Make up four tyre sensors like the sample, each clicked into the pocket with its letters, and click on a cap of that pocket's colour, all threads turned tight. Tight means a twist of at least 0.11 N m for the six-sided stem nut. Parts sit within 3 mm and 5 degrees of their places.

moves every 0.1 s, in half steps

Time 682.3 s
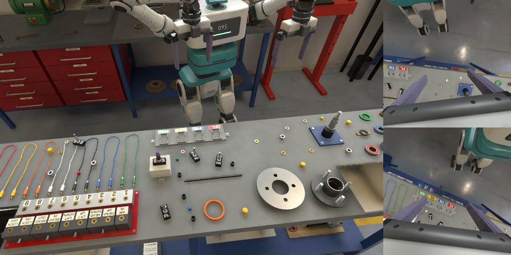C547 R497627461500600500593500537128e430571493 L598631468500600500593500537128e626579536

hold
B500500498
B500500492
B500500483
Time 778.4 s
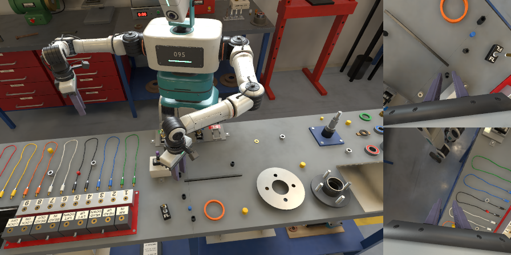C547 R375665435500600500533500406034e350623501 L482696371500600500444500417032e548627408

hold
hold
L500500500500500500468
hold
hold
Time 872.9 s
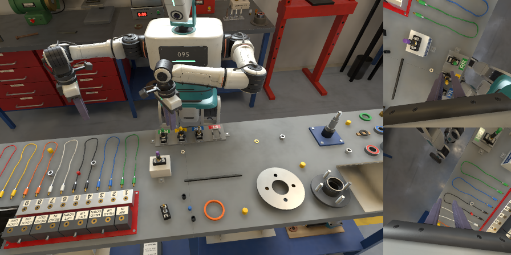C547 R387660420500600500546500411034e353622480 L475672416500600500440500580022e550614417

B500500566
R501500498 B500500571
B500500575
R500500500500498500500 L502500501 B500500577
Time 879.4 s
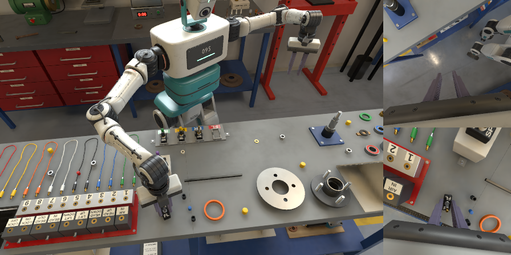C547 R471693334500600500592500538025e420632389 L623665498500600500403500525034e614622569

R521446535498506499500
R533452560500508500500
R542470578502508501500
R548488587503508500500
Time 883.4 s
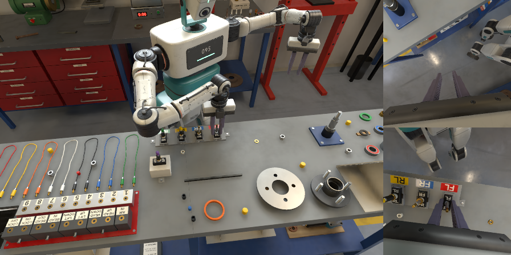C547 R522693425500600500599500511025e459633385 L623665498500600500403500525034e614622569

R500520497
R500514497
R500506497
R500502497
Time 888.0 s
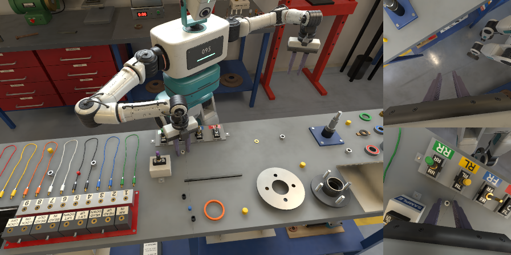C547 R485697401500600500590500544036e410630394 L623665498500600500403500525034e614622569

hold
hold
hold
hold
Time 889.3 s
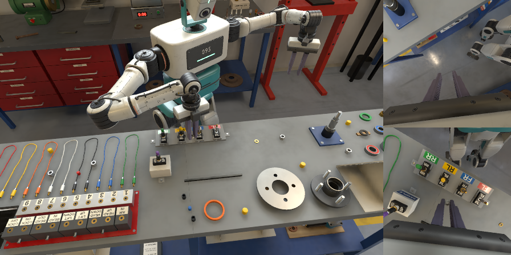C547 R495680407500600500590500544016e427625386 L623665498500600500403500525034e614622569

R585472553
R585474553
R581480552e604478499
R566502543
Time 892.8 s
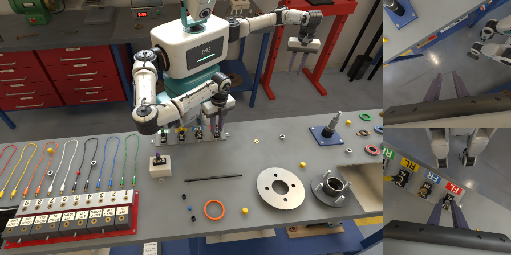C547 R522691425500600500590500544027e459629384 L623665498500600500403500525034e614622569

R504452498500494500507
R513430497500490500500
R528430494500488500500
R558458488500484500500
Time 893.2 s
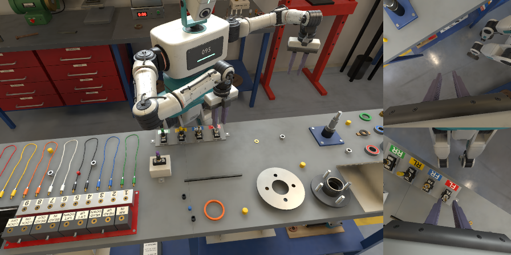C547 R526677424500600500587500550034e463623385 L623665498500600500403500525034e614622569

R582490481500482500500
R590512480499484502500
R590522480500484500500
R592526479498484499500
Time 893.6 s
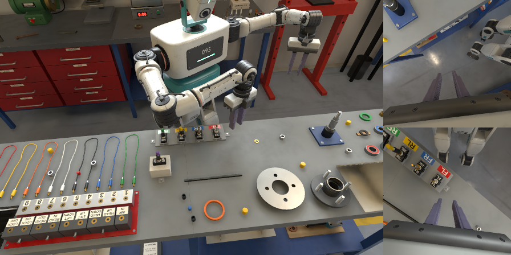C547 R542677420499600500581500559034e477623389 L623665498500600500403500525034e614622569

R592530479498484499500
R590536480500484497500
R579542482500486497500e550508530
R554548487497490497500
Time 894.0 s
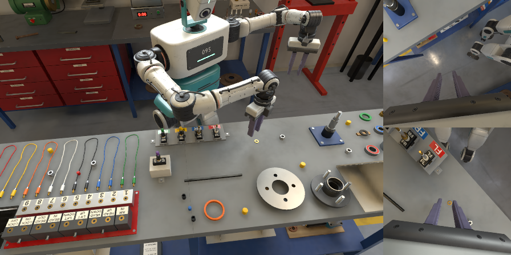C547 R563685416499600501572500569034e491625396 L623665498500600500403500525034e614622569

R530544491497492497500
R514530496
R504516498
hold
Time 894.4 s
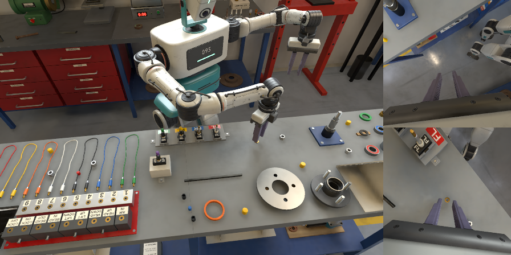C547 R567691415499600500570500572034e494628398 L623665498500600500403500525034e614622569

hold
hold
R498516499
R498532499
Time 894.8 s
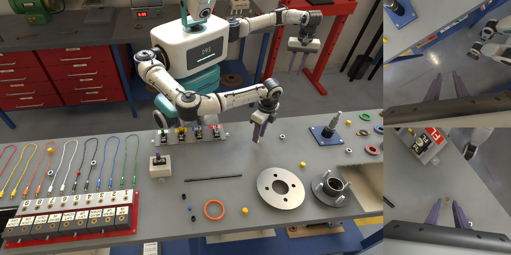C547 R567693415500600500570500572034e494628398 L623665498500600500403500525034e614622569

R500532500
R500520500
R500510500
hold
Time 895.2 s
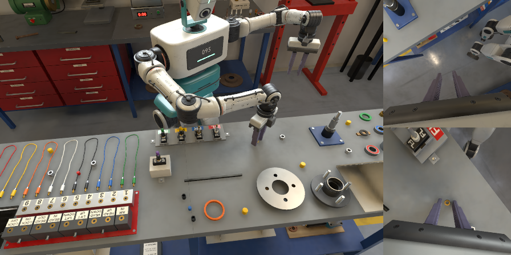C547 R567698414500600500570500572034e494631398 L623665498500600500403500525034e614622569

hold
R500500500500500500466
hold
hold
hold
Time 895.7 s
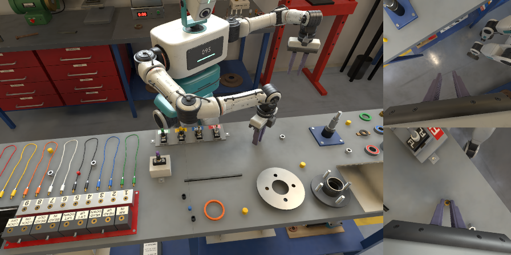C547 R567698414500600500570500572018e494631398 L623665498500600500403500525034e614622569

hold
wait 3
R497478500
R490454502
R471440507
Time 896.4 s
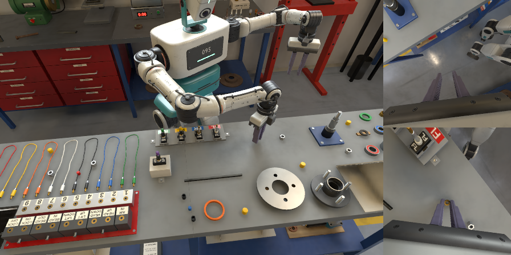C547 R566695414500600500570500572018e493629397 L623665498500600500403500525034e614622569

R446436513
R425448517
R412464519e438482465
R407472520e434484470
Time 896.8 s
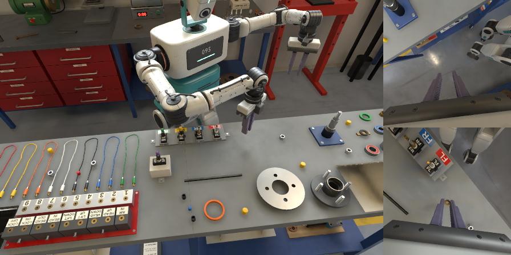C547 R551682418501600499570500572018e481624390 L623665498500600500403500525034e614622569

R407474520
R407474520
R408476521
R421490518
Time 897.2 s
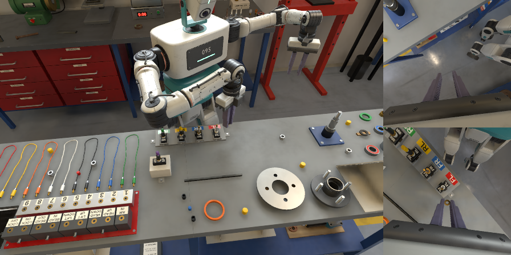C547 R533677422501600499570500572018e467622385 L623665498500600500403500525034e614622569

R437504514
R465510508
R489508504
R499506502
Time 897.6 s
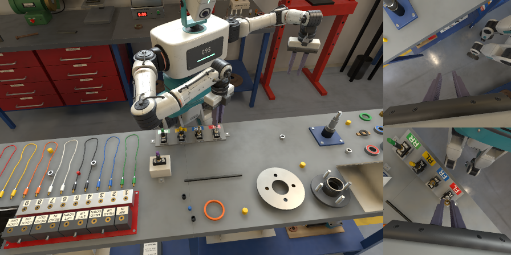C547 R522677425500600500570500572018e461623384 L623665498500600500403500525034e614622569

hold
hold
hold
R501504498
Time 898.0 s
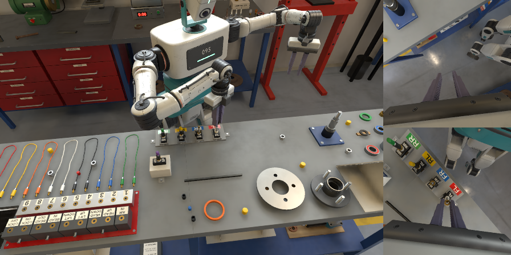C547 R522678425500600500570500572018e461624384 L623665498500600500403500525034e614622569

R501510498
R501516498
R500518500
R500520500
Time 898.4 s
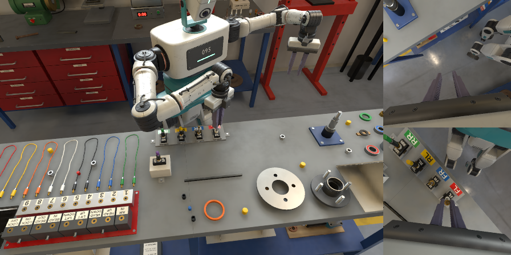C547 R523681424500600500570500572018e460625384 L623665498500600500403500525034e614622569

R500522500
R500526500
R500530500
R500528500
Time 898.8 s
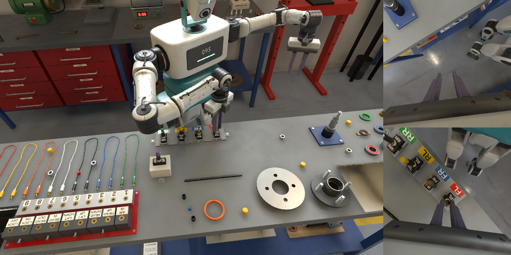C547 R523687424500600500570500572018e460628384 L623665498500600500403500525034e614622569

R500522500
R500512500
hold
hold
R500502500500500500510
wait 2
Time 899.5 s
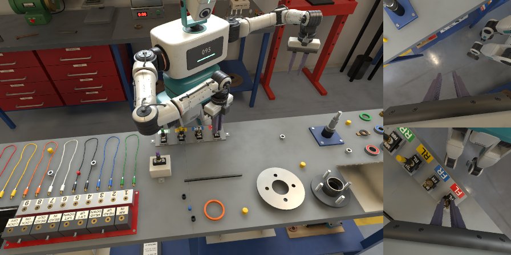C547 R523689424500600500570500572018e460630384 L623665498500600500403500525034e614622569

hold
hold
hold
R500484500500496500500
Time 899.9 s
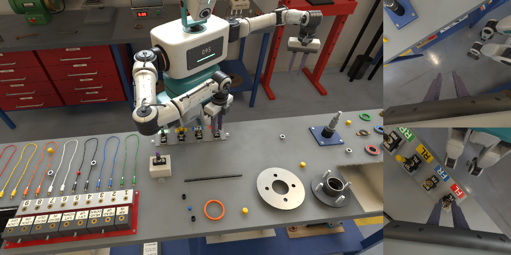C547 R523689424500600500570500572028e460630384 L623665498500600500403500525034e614622569

R500460500500488500500
R496438492500476500504e497462497
R490426477500462500500
R480438455500452500500
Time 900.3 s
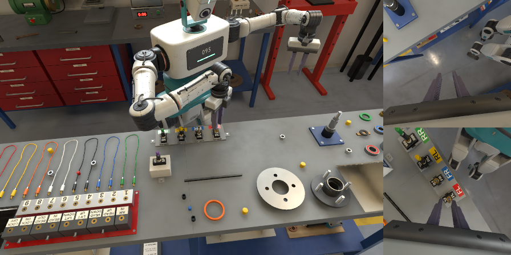C547 R522677422500600500556500583028e458623384 L623665498500600500403500525034e614622569

R469472434500448500500
R461498417500446500500
R459510410500446500500
R459512410499448502500
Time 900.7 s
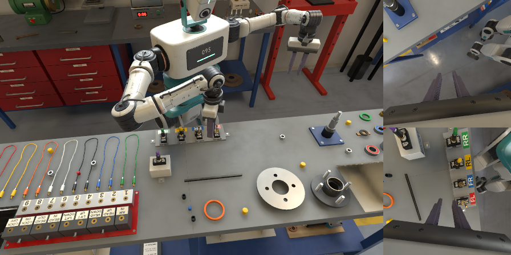C547 R515674408501600500523499597032e443624384 L623665498500600500403500525034e614622569

R459512410499448502500
R459514410499446502500
R459514410498446499500
R459512410498446499500e456500510
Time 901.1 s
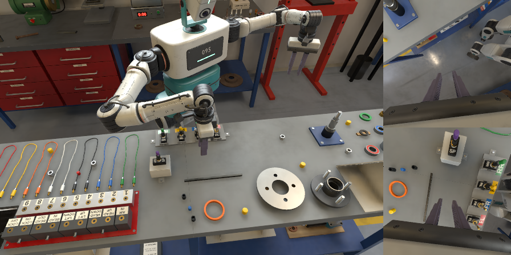C547 R504677386500600501479499598032e431627385 L623665498500600500403500525034e614622569

R459512410497446500500e464496510
R459512410497446500500
R461512412499446502500
R462514410497446500500
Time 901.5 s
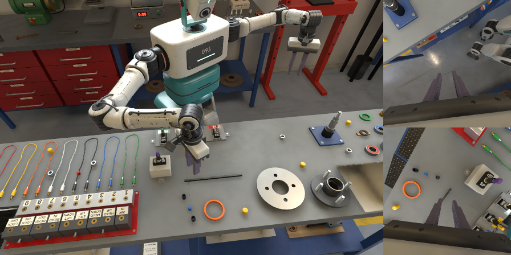C547 R495680366500600501442499581032e425627387 L623665498500600500403500525034e614622569

R461518412498446499500
R465528423498452499500
R476542444497462500500
R487542469497474500500
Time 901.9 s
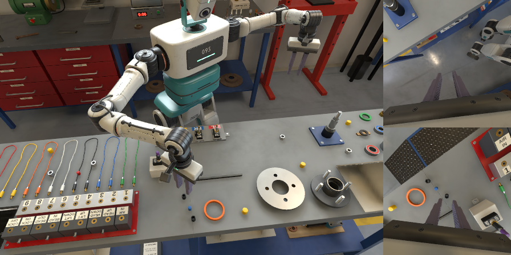C547 R488686350500600501417500556032e424629388 L623665498500600500403500525034e614622569

R496526489
R500510497497496500500
hold
R502502501500500500500
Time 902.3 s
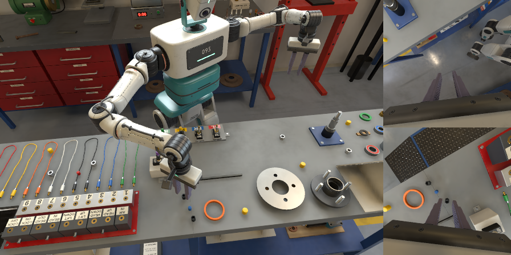C547 R487690348500600500414500551032e424630388 L623665498500600500403500525034e614622569

hold
hold
R500516500
R502530501
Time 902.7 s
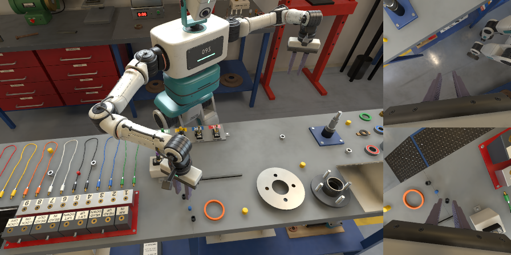C547 R487690348500600500414500551032e424630388 L623665498500600500403500525034e614622569

R500530500
R500520500
R500510500
hold
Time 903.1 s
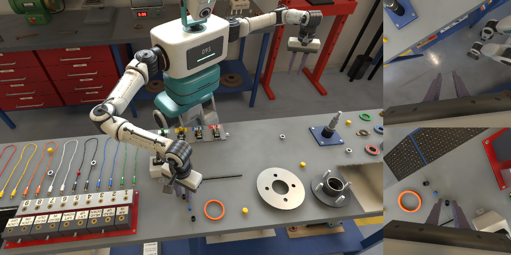C547 R487696348500600500414500551032e424632388 L623665498500600500403500525034e614622569

hold
R500500500500500500468
hold
hold
hold
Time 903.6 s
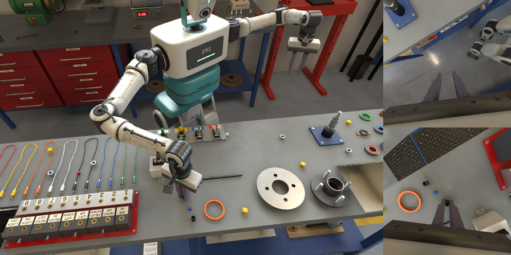C547 R487696348500600500414500551013e423632388 L623665498500600500403500525034e614622569

hold
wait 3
R502474504500490500500
R504448511500476500500e498480499
R513440531500462500500e498476499
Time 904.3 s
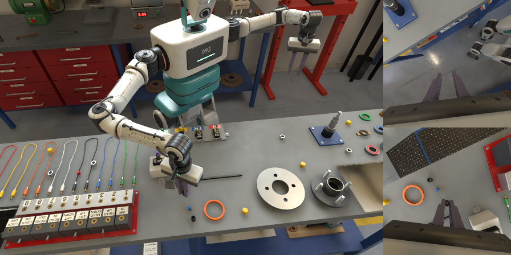C547 R488689350500600500408500540013e423630388 L623665498500600500403500525034e614622569

R524448553500450500500e501482498
R532464569500444500500e504490498
R536480580502442501500e511494496
R537486581502442501500
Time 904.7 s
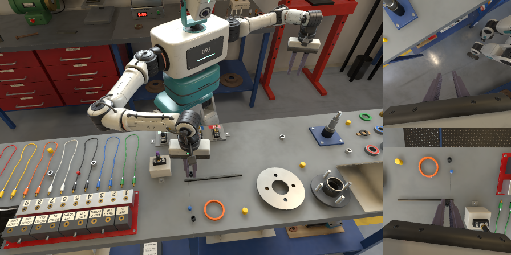C547 R494682364500600499400500504013e424627388 L623665498500600500403500525034e614622569

R539486583503442500500
R539486583503442500500
R537486581502444501500
R537486581501444498500
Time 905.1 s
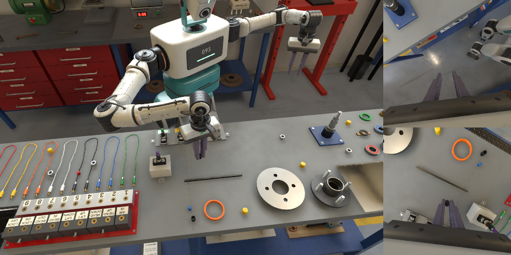C547 R504679384500600499410499456013e429627386 L623665498500600500403500525034e614622569

R537486581501442498500
R536486583502442501500e549492491
R537486581502444501500e552486490
R537486581503444500500
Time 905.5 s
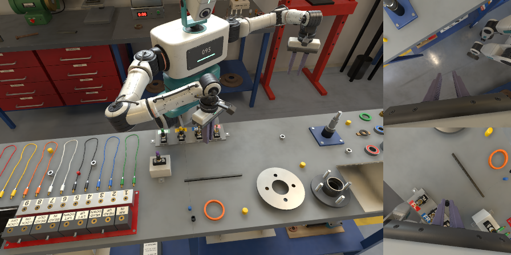C547 R512676402500600499438499422013e440625384 L623665498500600500403500525034e614622569

R539486583501444498500e559480496
R539486583501442498500e562474499
R537490579500444500500e566480502
R530502568502452501500e559492504
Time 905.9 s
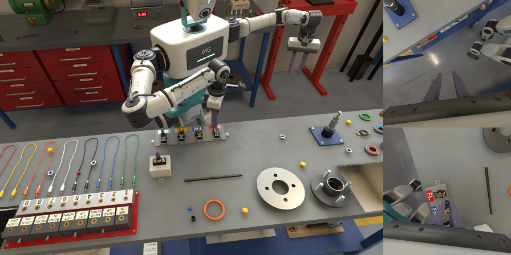C547 R520673419500600499476499403013e454621384 L623665498500600500403500525034e614622569

R523512552503460500500e545502505
R513512528501476498500e522508502
R504510508
R500506500
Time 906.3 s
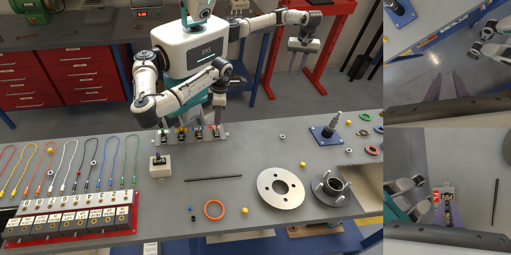C547 R522676425500600500491500400013e461621384 L623665498500600500403500525034e614623568

hold
R500500500500500500500
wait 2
R500504500
R500510500
R500518500
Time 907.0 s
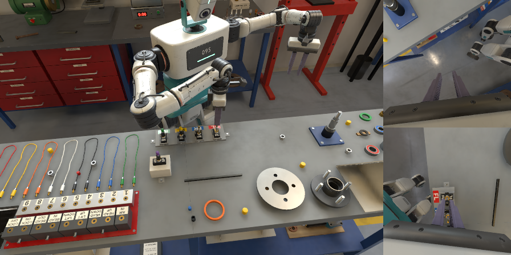C547 R522677425500600500491500400013e460622384 L623665498500600500403500525034e614623568

R500522500
R498526499
R498528499
R500528500
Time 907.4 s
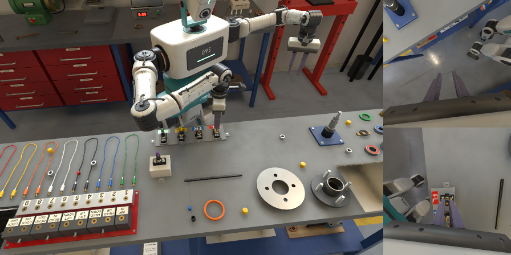C547 R522682425500600500491500400013e460625384 L623665498500600500403500525034e614623568

R500526500
R500516500
hold
hold
